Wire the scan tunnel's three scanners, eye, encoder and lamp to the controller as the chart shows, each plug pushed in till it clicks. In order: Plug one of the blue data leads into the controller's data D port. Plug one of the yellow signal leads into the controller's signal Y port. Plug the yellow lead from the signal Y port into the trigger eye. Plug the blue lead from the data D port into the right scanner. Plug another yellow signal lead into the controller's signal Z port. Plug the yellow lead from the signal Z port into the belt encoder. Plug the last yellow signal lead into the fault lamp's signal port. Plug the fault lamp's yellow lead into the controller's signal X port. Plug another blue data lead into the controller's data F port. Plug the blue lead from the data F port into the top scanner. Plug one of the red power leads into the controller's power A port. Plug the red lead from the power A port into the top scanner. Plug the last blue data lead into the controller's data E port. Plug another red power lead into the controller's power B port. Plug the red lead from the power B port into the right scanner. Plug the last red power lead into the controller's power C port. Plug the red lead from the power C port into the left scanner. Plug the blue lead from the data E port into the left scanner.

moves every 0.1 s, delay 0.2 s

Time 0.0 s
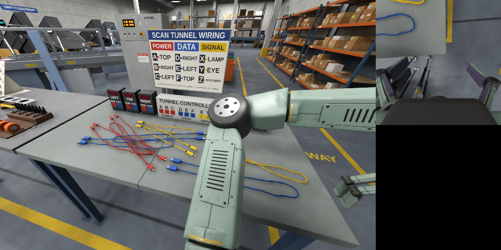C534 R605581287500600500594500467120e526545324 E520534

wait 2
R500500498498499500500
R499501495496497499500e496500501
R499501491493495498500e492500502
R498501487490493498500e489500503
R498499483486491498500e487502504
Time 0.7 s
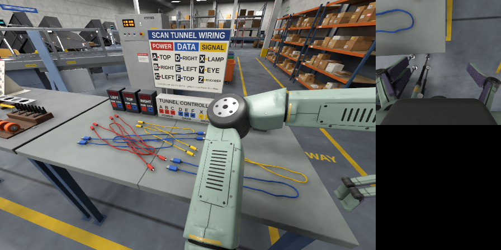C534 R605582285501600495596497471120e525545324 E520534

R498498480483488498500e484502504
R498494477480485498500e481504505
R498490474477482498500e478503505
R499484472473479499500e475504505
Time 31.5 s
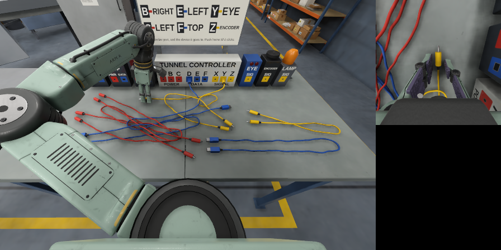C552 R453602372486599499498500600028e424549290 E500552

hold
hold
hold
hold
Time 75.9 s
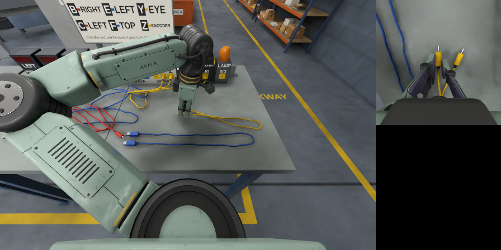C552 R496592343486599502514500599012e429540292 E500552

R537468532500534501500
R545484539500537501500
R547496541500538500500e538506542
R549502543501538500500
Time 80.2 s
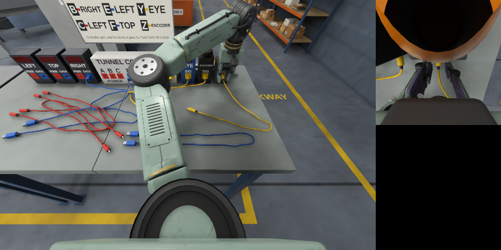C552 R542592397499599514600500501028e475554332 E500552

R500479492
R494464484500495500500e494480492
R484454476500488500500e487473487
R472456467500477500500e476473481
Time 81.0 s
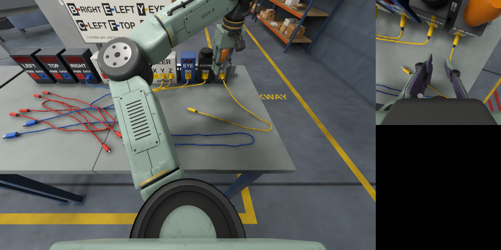C552 R527571378494599513590500544028e460540322 E500552

R455525456499457500500e456500467
R463534464498463500500e463505472
R471538472498472500500
R481533481499483500500
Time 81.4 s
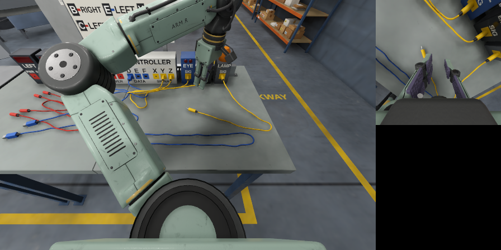C552 R510580360488599508552499586028e443540308 E500552

R488524488
R493514493499498500500
R497506497
hold
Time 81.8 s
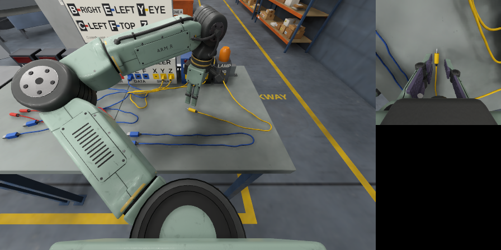C552 R504590354487599506538500593028e436544304 E500552

hold
R505510498500502500500
R509521495500504500500
R509525495
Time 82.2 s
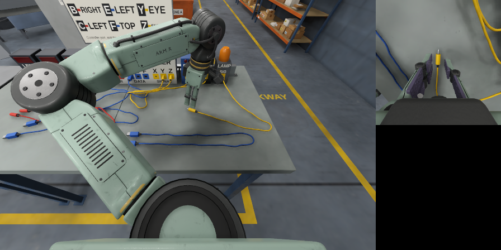C552 R504592354487599505539500592028e436545304 E500552

R505522497500502500500e499507502
R502515499
R501510499
hold
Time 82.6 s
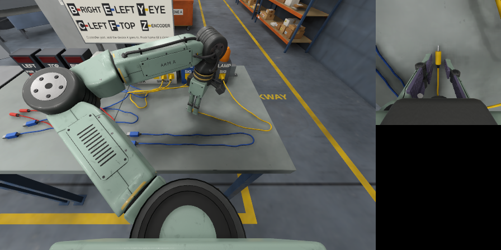C552 R507601352487599506542500591028e436548306 E500552

hold
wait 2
R500500501500500500472
hold
R500500500
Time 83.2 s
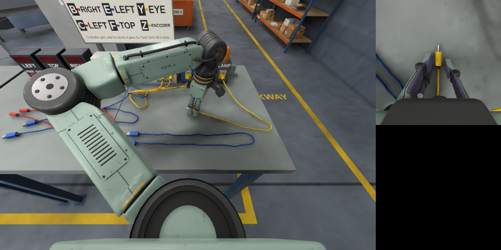C552 R507602352487599506542500591028e436549306 E500552

hold
hold
hold
hold
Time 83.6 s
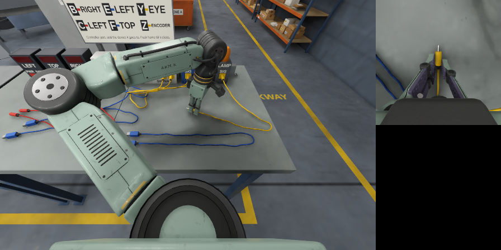C552 R507602352487599506542500591013e436549306 E500552

hold
R500498500
R500486500
R499470500500501500500
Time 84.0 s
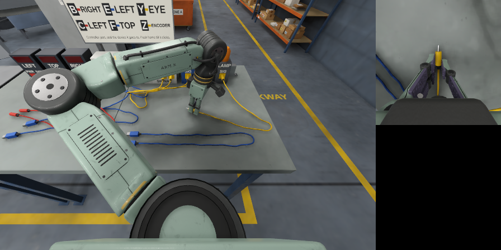C552 R507602352487599506542500591012e436549306 E500552

R498453502500506500500
R493446505500513500500e503482493
R477452515500522500500e496492491
R460467526500529500500e488503488
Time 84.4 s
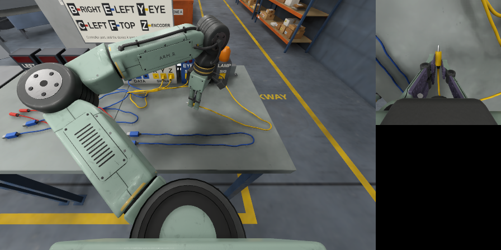C552 R506587353488599507547500588012e437543304 E500552

R449484534499533500500e484504483
R444496537500535500500e484508484
R443504538501535501500e485515489
R444510538501534501500e488511490
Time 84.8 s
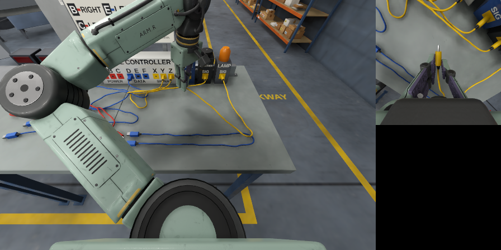C552 R490576364492599510579500562012e431544298 E500552

R447517537501533501500e491512494
R451522535501531501500e493516498
R464528529501523501500
R478531523501514501500
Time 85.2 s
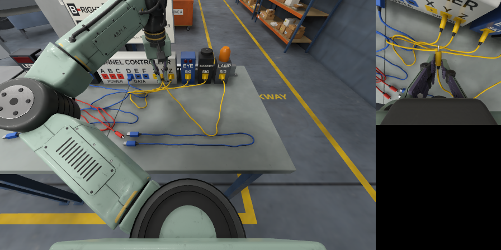C552 R468580379498599513598499519012e428551296 E500552

R491527515501507501500
R497519510
R500510506
R500504504
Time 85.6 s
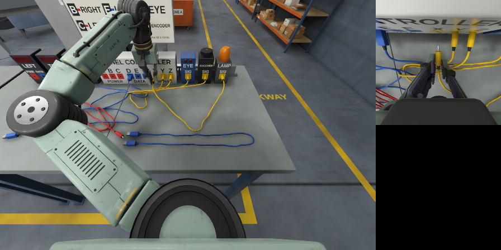C552 R460591387500599514600500501012e427557299 E500552

R500501503
R500500501
hold
hold
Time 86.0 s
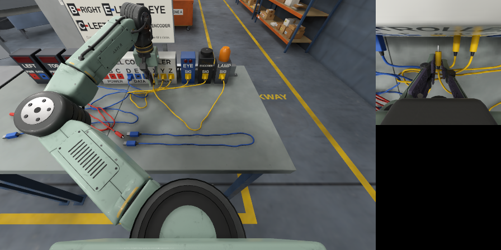C552 R459592388500599514600500501012e428558300 E500552

hold
R500501505
R501501510
R501501511
R500500510
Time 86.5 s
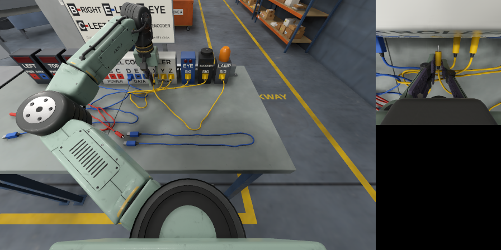C552 R460593390500599514600500500012e429558301 E500552

R500499512e507495507
R500500514
R500500515503500500500
R500500514506500500500
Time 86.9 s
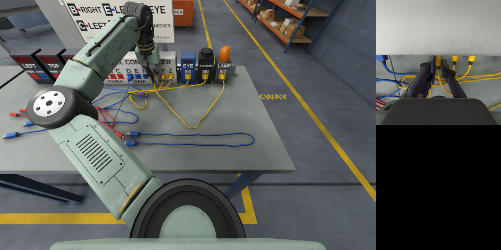C552 R460593395500599513600500501012e432557305 E500552

R500500512507500500500
hold
R501500505502500500500
R501500502500500500500
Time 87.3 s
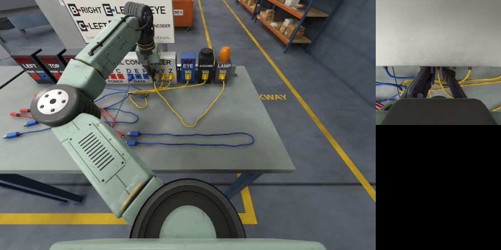C552 R460593397500599516600500500012e432557305 E500552

R501500500499500500500
R501501499498500499500
R501501498
hold
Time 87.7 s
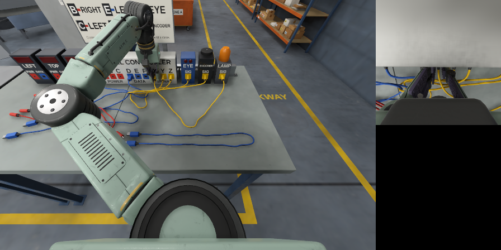C552 R460592396499599515600500501012e432557305 E500552

hold
R501501499499501500515
hold
hold
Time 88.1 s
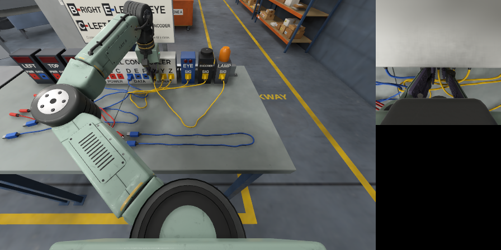C552 R460592396500599515600500501013e432557305 E500552

R500500499499500500500
hold
hold
R500493497
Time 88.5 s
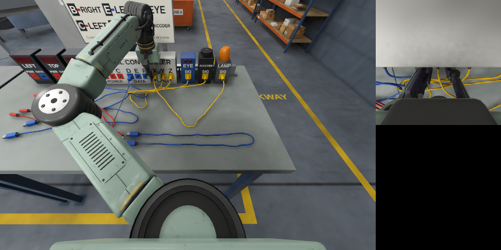C552 R460593396500599514600500500028e432557305 E500552

R500481493
R498466485500496500500e498481490
R497455475500490500500e496474483
R495453463500481500500e492473475
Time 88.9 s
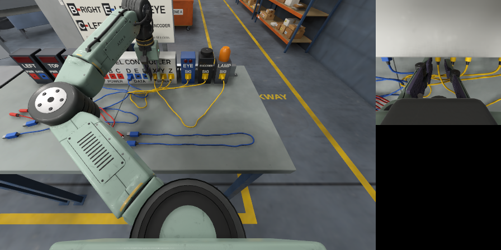C552 R460586393500599514600500502028e432553303 E500552

R494458453500472500500e488475468
R492468445499465500500e485477460
R491479439499462499500e483481454
R490491437499462499500e483486450
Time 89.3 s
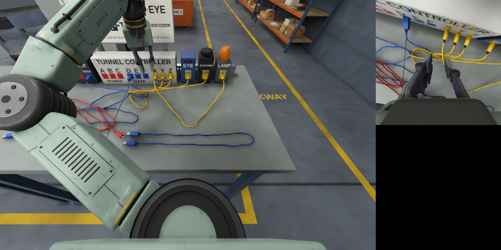C552 R457568375494599513593500537028e427543290 E500552

R490498434499461499500e484488446
R490506436499461499500
R490515437499461499500e486503450
R491526442499461499500
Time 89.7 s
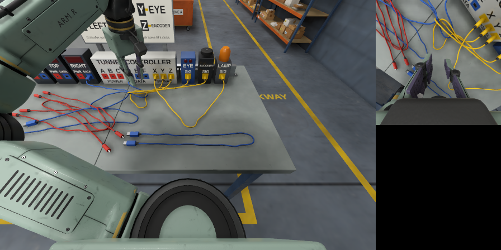C552 R453567349489599509560499580028e420538269 E500552

R492537449499463499500
R494541461498470500500
R496540472498478500500
R498533482499487499500e497509481
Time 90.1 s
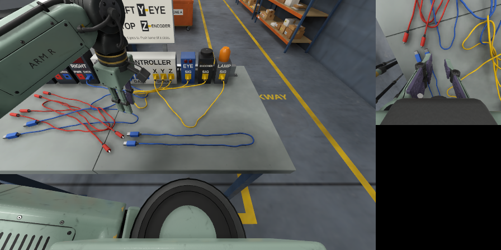C552 R450580328486599503514499599028e416542250 E500552

R498524488
R499513493
R500505497
R500502499
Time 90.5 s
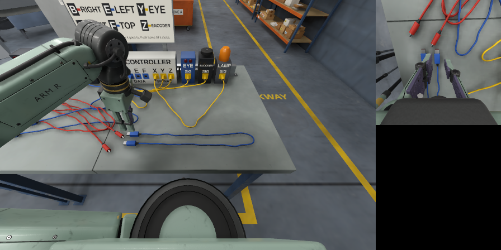C552 R449590322486599500503500600028e415545244 E500552

hold
hold
R505510500500498500500
R509521501500497500500
R509525501
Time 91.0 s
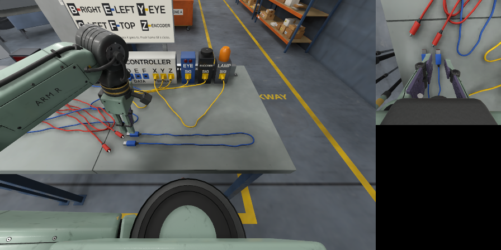C552 R449591322486599500503500600028e415546244 E500552

R505522500
R502515500
R501509500
hold
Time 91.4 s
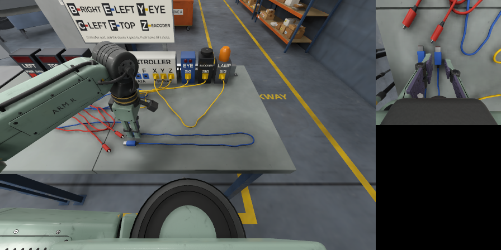C552 R452600322486599500500500600028e414549246 E500552

hold
hold
R500500500
R500500500500499500472
hold
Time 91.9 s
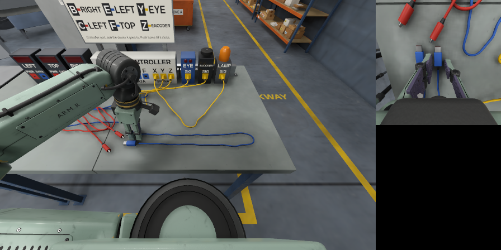C552 R453602322486599500500500600028e414550246 E500552

hold
hold
hold
hold
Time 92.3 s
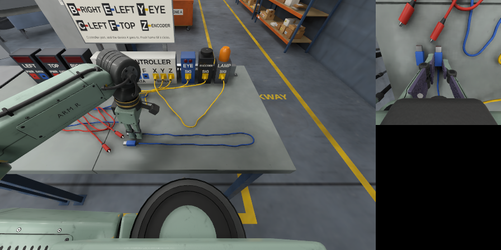C552 R453602322486599500499500600016e414549246 E500552

hold
hold
R500498500
R500487500
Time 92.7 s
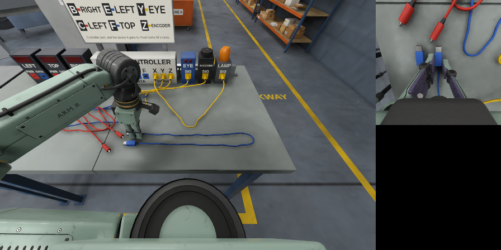C552 R453602322486599500499500600016e414549246 E500552

R500472500500502500500e505486499
R500456501500507500500e506482499
R500448504500514500500e506483504
R498449520500524500500
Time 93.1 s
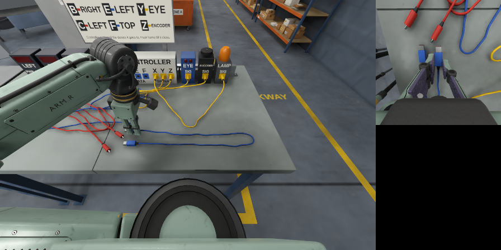C552 R453592322486599501503500600016e415545245 E500552

R496461539499532500500
R495476555499539500500
R495491562500541501500e504506550
R495500566501542501500e509499544
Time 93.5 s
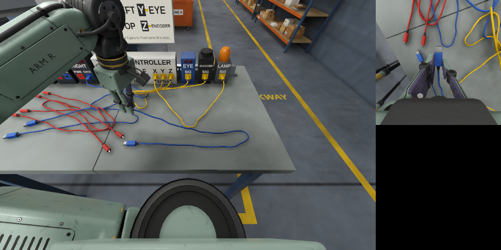C552 R451575336489599505543500590016e416544258 E500552

R495504564501540501500e510501541
R494508566502542500500e510511545
R494513565502541500500e510518546
R494521561501539500500e512521544
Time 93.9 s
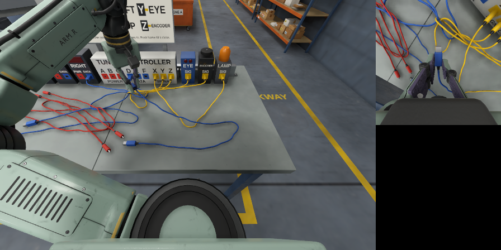C552 R449575362494599510586500552016e420545277 E500552

R495527553501534501500e512521538
R496531540501524501500e509519528
R498530529502515501500
R499525517502507501500
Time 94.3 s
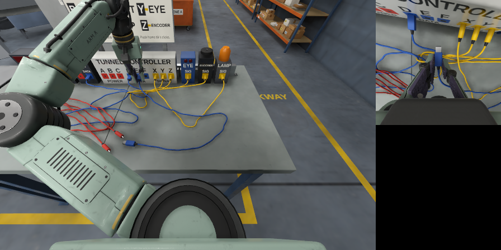C552 R447585383500599512600499507016e425553293 E500552

R500518510
R500509506
R500503504
hold
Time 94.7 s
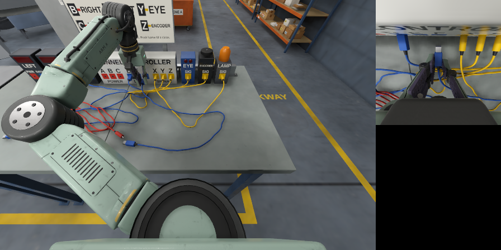C552 R447592388500599513600500501016e425557296 E500552

R500500501
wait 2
R501501505
R501501509
R501501511
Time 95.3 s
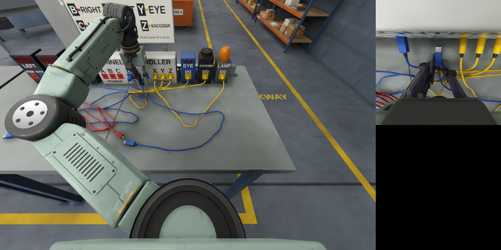C552 R447592389500599514600500501016e426558297 E500552

R500500510
R500500511
R500500513
R500501514503500500500
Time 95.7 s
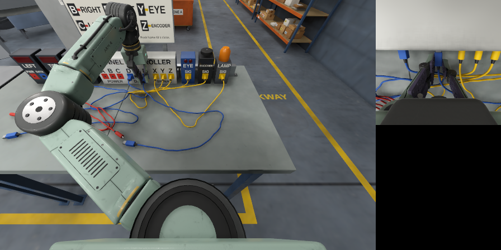C552 R447593393500599513600500501016e429558301 E500552

R501501514506500500500e500501500
R501501512e499500498
R500501509505500500500e498499497
R500500506503500500500
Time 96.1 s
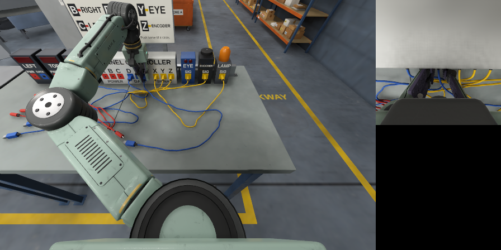C552 R447593397500599515600500501016e430558303 E500552

R501500503501500500500
R501500500499500500500
R501500499499500500500
hold
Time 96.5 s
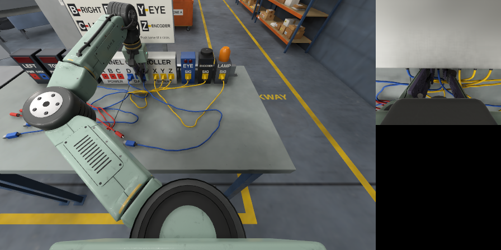C552 R447593397500599514600500501016e430557303 E500552

hold
R501501499499501499511
hold
R501501499499500500500
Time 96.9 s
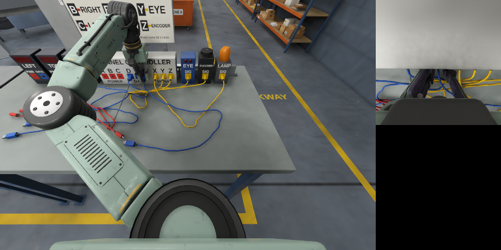C552 R447593396500599514600500501017e430557303 E500552

hold
R500497499
R500487495
R500474489500499500500
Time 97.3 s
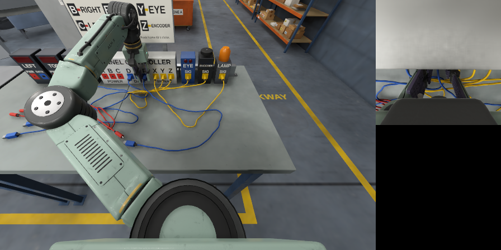C552 R447593396500599513600500501027e430557303 E500552

R500460479500495500500
R500452470500490500500e495474480
R500452460500483500500e492471471
R500458453500477500500e489474465
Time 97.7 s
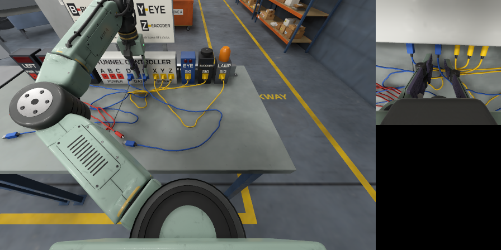C552 R447578388499599513600500508027e429550298 E500552

R500469445500472499500e486479459
R501479439499471499500e484485453
R500489434499470499500e485487449
R501495434499471500500e487490447
